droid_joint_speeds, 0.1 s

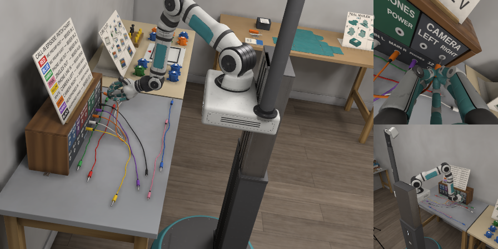R joints 36 63 112 -32 -57 111, 611 -260 130, 87 -9 -48, -24 -93 -27, 7, tips 0 -11 145, 10 -4 145, 6 8 145, -6 11 146, -11 -6 146. Torso joints 908. Camera 221 1493 1169, 0 -84 -55, -99 -8 13

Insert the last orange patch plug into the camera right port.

[0.00, -0.21, 0.01, -0.19, 0.47, 0.13, 1.00, 0.000, 0.000, 0.000, 0.000, 0.000, 0.000, 0.000, 0.000, 0.000, 0.000, 0.000, 0.000, 0.000, 0.000, 0.000, 0.000]
